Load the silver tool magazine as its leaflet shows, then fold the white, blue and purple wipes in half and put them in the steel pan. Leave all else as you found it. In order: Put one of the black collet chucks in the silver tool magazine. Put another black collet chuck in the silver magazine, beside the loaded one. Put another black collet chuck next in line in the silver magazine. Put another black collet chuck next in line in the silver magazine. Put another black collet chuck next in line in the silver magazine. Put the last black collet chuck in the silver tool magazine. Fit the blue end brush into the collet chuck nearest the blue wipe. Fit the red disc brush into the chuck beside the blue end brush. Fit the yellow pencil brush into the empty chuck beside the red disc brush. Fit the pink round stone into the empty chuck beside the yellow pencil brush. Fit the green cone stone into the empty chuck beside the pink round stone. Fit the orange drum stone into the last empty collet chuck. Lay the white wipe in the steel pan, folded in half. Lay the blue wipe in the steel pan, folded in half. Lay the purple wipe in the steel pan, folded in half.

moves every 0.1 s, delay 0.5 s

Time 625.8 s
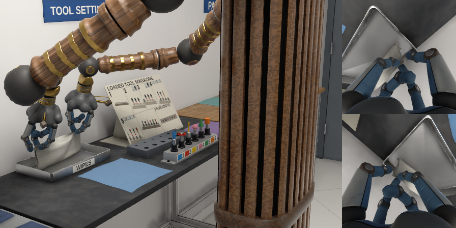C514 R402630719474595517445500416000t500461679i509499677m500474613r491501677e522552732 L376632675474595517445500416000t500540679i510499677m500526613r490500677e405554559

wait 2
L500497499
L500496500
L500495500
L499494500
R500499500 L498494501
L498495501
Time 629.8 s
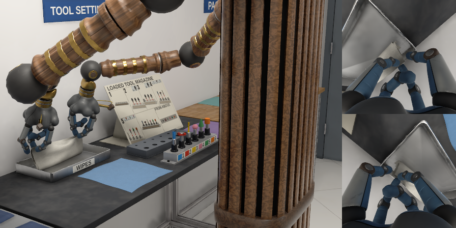C514 R405634717474595517445500417000t500461679i509499677m500474613r491501677e524555732 L373636677474595517445500416000t500540679i510499677m500526613r490500677e406554562

R506504497497500496500 L506505496498500496500
R506504496498500496500 L506505496498500496500
R506505496498500496500 L506505496497500496500
R506505496497500496500 L506504496497500496500
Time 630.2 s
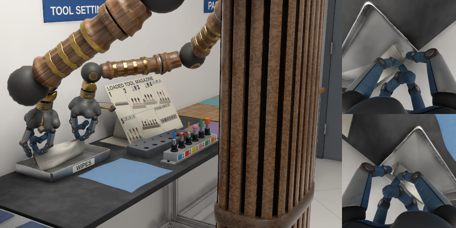C514 R407637715478596514445500416000t500461679i509499677m500474613r491501677e523555731 L375638675478597514445500416000t500540679i510499677m500526613r490500677e406555563

R505505496497500495500 L506504496498500496500
R505505496497500495500 L506505495498500496500
R505505496498500496500 L506505495497500496500
R506504496498500496500 L506505496497500496500
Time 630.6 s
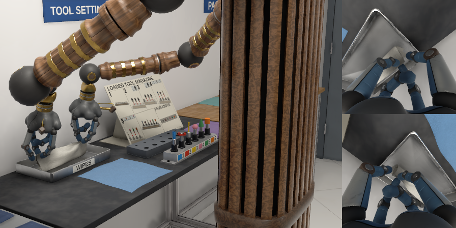C514 R409639714483598511445500416000t500461679i509499677m500474613r491501677e522554731 L377641674484598511445500416000t500540679i510499677m500526613r490500677e406555564

R506504497498500496500 L506505496498500496500
R506504496497500496500 L506505496498500496500
R505504496497500496500 L506504496497500496500
R505504497498500497500 L506504496497500496500e500496510
